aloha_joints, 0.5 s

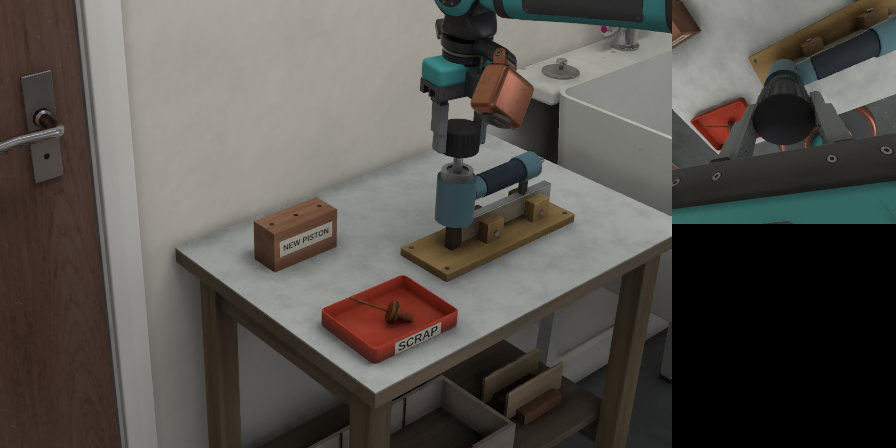R joints -10 -5 106 0 79 -166, 591 96 190, 0 0 -100, -6 -100 0, 55. Camera -515 994 854, 74 -46 -49, -53 -85 1
[-0.178, -0.093, 1.857, 0.001, 1.374, -2.906, 0.50]

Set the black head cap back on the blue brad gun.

[-0.178, -0.093, 1.871, 0.002, 1.365, -2.919, 0.41]
